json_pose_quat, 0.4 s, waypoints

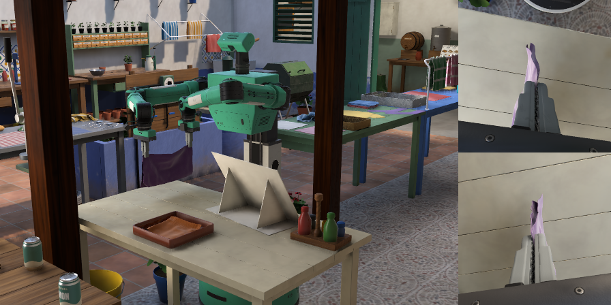R 665 -84 230, -1 0 -100, -3 -100 0, 2. L 385 -74 230, -1 0 -100, 3 100 0, 2. Base. Camera 2434 1944 887, -74 -63 -24, -65 76 -1
{"right": {"position": [0.665, -0.084, 0.230], "rotation": [0.001, 1.000, -0.015, -0.003], "gripper": 0.002}, "left": {"position": [0.385, -0.074, 0.230], "rotation": [0.005, -0.016, -1.000, -0.002], "gripper": 0.002}, "base": [0.000, 0.000, 0.000]}

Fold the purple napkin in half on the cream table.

{"right": {"position": [0.654, -0.107, 0.216], "rotation": [0.003, 1.000, -0.015, -0.003], "gripper": 0.006}, "left": {"position": [0.384, -0.086, 0.221], "rotation": [0.005, -0.016, -1.000, 0.000], "gripper": 0.000}, "base": [0.000, 0.000, -0.001]}
